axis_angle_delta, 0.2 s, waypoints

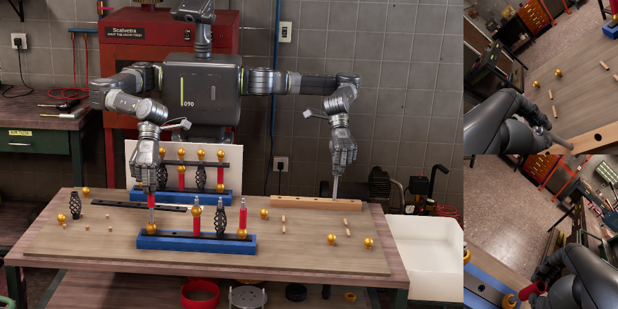R 676 -64 1065, 5 0 -100, 100 0 5, 12, tips 15 31 124, 24 58 126, 6 59 125, -10 43 56, -22 42 51. L 373 486 1028, 9 1 -100, -98 -17 -9, 5, tips 15 -36 126, 24 -55 127, 7 -56 127, -10 -40 66, -21 -39 59. Base. Camera 2193 250 1755, -93 -6 -35, -7 100 3

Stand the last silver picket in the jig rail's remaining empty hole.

right position: 0.0 0.0 -3.0; rotation: 0.93 -0.16 0.32 0.1; gripper: 0.0; thumb: 0.2 1.2 -0.3; index: -0.1 -0.7 -0.2; middle: 0.0 -0.5 -0.2; ring: 0.0 0.0 0.0; little: 0.0 0.0 0.0
left position: 0.0 0.0 0.0; rotation: -0.91 0.42 -0.01 0.3; gripper: 0.0; thumb: 0.0 -1.0 -0.4; index: -0.2 0.4 -0.3; middle: -0.1 0.3 -0.3; ring: 0.0 0.0 -0.2; little: 0.0 0.0 -0.2
base: 0.0 0.1 0.0
